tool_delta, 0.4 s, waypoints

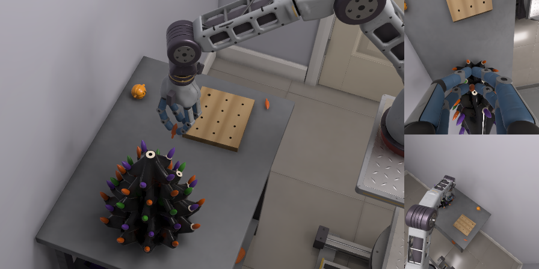R 0 1293 1027, -2 100 -9, 86 -3 -51, 0, tips 18 -6 146, 18 7 146, -18 12 147, -18 -12 148. Camera 1545, 4 79 61, 100 -4 0

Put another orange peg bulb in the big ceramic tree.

R481503525501501490500t500502499i500496498m500492497r500508497
